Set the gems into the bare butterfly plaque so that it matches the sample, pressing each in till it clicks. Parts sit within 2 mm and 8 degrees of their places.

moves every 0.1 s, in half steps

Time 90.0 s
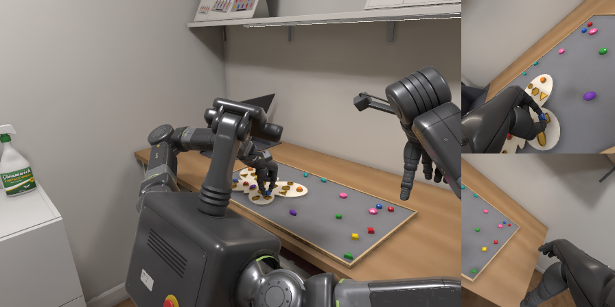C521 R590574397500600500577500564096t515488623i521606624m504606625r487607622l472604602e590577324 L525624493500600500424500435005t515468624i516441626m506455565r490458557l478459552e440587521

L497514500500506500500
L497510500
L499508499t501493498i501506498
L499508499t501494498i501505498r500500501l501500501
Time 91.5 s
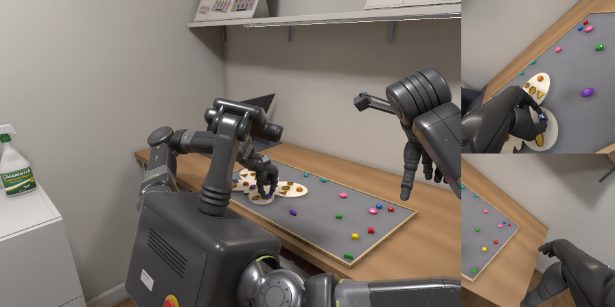C521 R590574397500600500577500564096t515488623i521606624m504606625r487607622l472604602e590577324 L525626493500600500422500437008t516469624i516438626m506456567r490458560l478460554e440589521

L491478495t500505500i499494500m500501503r500500502l501500502
L481480485t500503500m500501505r500502503l500500503
L475486479t500502500m500500505r500501505
L478494482m500500503r500501503l500500502
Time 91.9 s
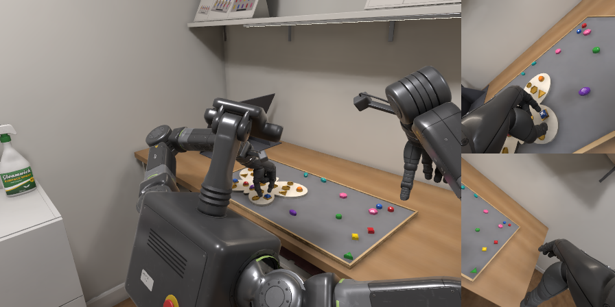C521 R590574397500600500577500564096t515488623i521606624m504606625r487607622l472604602e590577324 L522623491500600500423500437014t515473624i515432626m506457571r490460563l478460557e439587521

L486502489m500500502r500500502
L493510496m500500502r500500501l500500501
L497512497r500500501l500500501
hold
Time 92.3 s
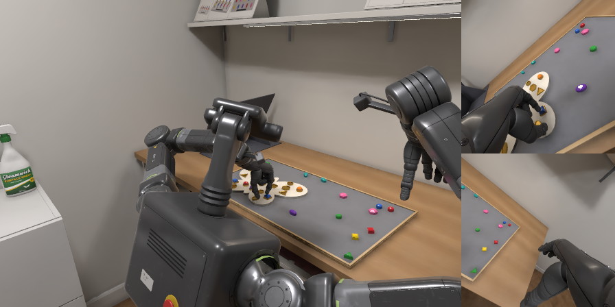C521 R590574397500600500577500564096t515488623i521606624m504606625r487607622l472604602e590576324 L520624489501600500423501437014t515474624i515432626m506457574r490460565l478460558e438588521

hold
hold
L499500499t500504500i501497500l501501501
L499492499i501496499e500490497
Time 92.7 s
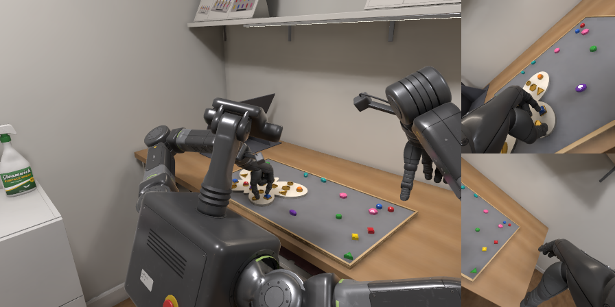C521 R590574397500600500577500564096t515488623i521606624m504606625r487607622l472604602e590577324 L520624489500600500423500437017t515476624i515431625m506457574r490460566l479461559e438588521

L505480491499502501500i501496499
L514470483500504500500i500498500
L533470465500506500500
L553478451500508500500
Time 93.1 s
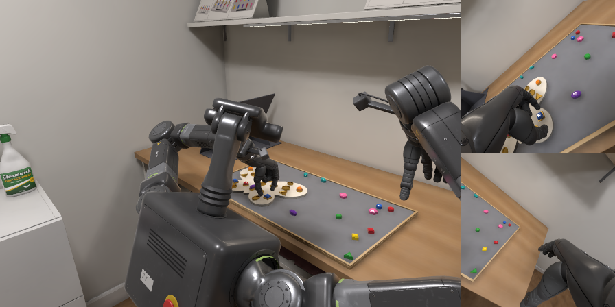C521 R590574397500600500577500564096t515488623i521606624m504606625r487607622l472604602e590577324 L525619485500600500421500439020t515477624i516428625m506457574r490460566l479461560e442584520

L568490438500510500500i499501500
L573500432500512500500e603468482
L565512438500510500500
L548520452501508499500
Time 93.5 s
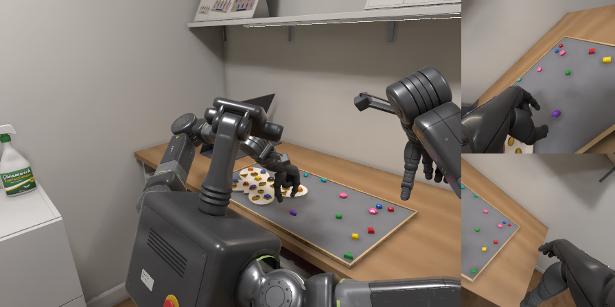C521 R591574397500600500577500564096t515488623i521606624m504606625r487607622l472604602e590576324 L539620473499600500417499445020t515477624i515428625m506457574r490460566l479461560e462578517

L528526471500506497500
L512524487
L501514496
hold
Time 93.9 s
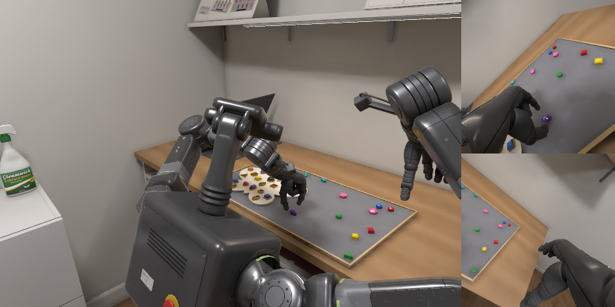C521 R591574397500600500577500564096t515488623i521606624m504606625r487607622l472604602e590576324 L542624470500600500416500446020t515477624i515428625m506457574r490460566l479461560e468579517

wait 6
L499498501
hold
hold
L497498500
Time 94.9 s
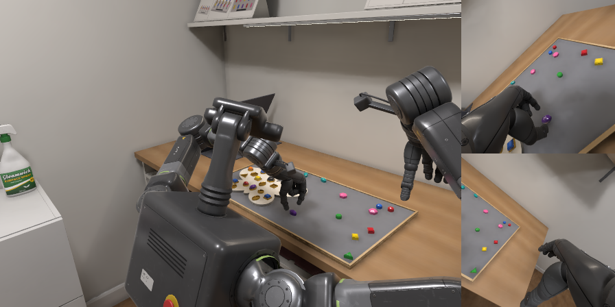C521 R590574397500600500577500564096t515488623i521606624m504606625r487607622l472604602e590576324 L542624470500600500416500446020t515477624i515428625m506457574r490460566l479461560e468579517

hold
L497504500t500495500i500505500
L499518499499500501500t500489500i501511500
L500526497t500489500i501512500
L499524499t500496499i500504499m500500499l500500499
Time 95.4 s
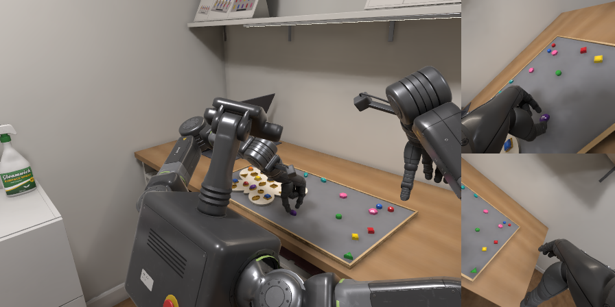C521 R590574397500600500577500564096t515488623i521606624m504606625r487607622l472604602e590576324 L542627470500600499416499446007t515468624i516438625m506457574r490460566l479461560e468581517

L499516499t500501500i500501500m499500500l500499500
L497510500t500501500m500500501l500499500
Lt500496499i500505499m500500499r500500499l500500499
Lm500500497r500500497l500500497
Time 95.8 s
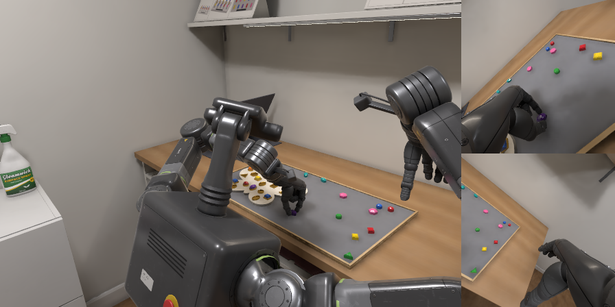C521 R590574397500600500577500564096t515488623i521606624m504606625r487607622l472604602e590576324 L542629470500600499416500446006t515468624i516439625m506457574r490460566l479460559e469582517

hold
Lm500500497r500500497l501500498
L496502499m500500497r500499498l500499498
L496500499t500496499i501505499m500500497r500499498
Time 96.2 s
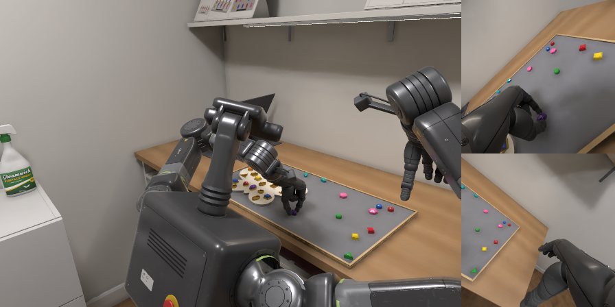C521 R590574397500600500577500564096t515488623i521606624m504606625r487607622l472604602e590576324 L542629470500600499416500446005t515467624i516440625m506456570r490460562l479460555e469582517

L496492499500502500500t500495499i501506499m500500497r500499498l500499498
L496482499500504500500m500500497r500499497l500500498
L497474503500510500500m500500497
L496470504500516500500t500496499i500503499m500500499
